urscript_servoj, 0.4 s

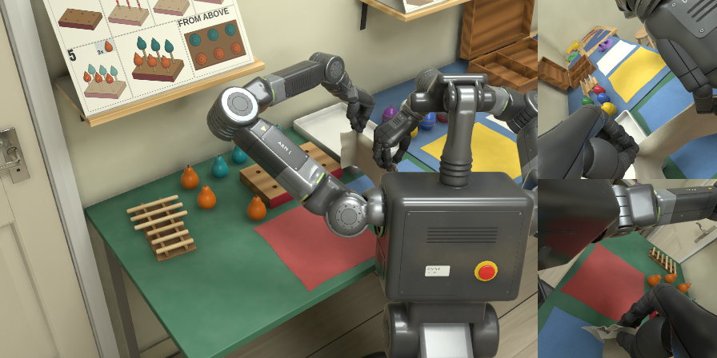R joints 114 13 -66 112 114 -75 -11, 313 86 152, 0 -1 -100, -41 91 -1, 0, tips 15 39 123, 21 53 127, 5 55 125, -13 48 122, -28 49 109. L joints -15 128 51 113 136 -53 -20, 461 152 168, 0 1 -100, -42 91 1, 0, tips 16 -46 121, 22 -51 126, 5 -40 121, -12 -47 122, -28 -87 110. Torso joints 110. Base. Camera -911 394 1083, 78 0 -62, 0 -100 0
servoj([1.9920, 0.2258, -1.1512, 1.9475, 1.9892, -1.3072, -0.1884]) # right
rq_move(254) # right
set_thumb([0.015, 0.039, 0.123]) # right
set_index([0.021, 0.053, 0.127]) # right
set_middle([0.005, 0.055, 0.125]) # right
set_ring([-0.013, 0.048, 0.122]) # right
set_little([-0.028, 0.049, 0.109]) # right
servoj([-0.2626, 2.2390, 0.8978, 1.9803, 2.3685, -0.9244, -0.3531]) # left
rq_move(255) # left
set_thumb([0.016, -0.046, 0.121]) # left
set_index([0.022, -0.051, 0.126]) # left
set_middle([0.005, -0.040, 0.121]) # left
set_ring([-0.012, -0.047, 0.122]) # left
set_little([-0.028, -0.087, 0.110]) # left
set_torso([0.110])
set_base([0.000, 0.000, 0.0000])

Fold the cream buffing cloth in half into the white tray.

servoj([1.9942, 0.2235, -1.1516, 1.9485, 1.9883, -1.3063, -0.1858]) # right
rq_move(255) # right
set_thumb([0.021, 0.075, 0.104]) # right
set_index([0.019, 0.028, 0.114]) # right
set_middle([0.005, 0.045, 0.120]) # right
set_ring([-0.013, 0.047, 0.122]) # right
set_little([-0.027, 0.049, 0.109]) # right
servoj([-0.2599, 2.2350, 0.8971, 1.9837, 2.3672, -0.9244, -0.3523]) # left
set_thumb([0.020, -0.072, 0.105]) # left
set_index([0.018, -0.027, 0.114]) # left
set_middle([0.006, -0.036, 0.119]) # left
set_little([-0.028, -0.088, 0.110]) # left
set_base([0.043, -0.040, -0.0233])
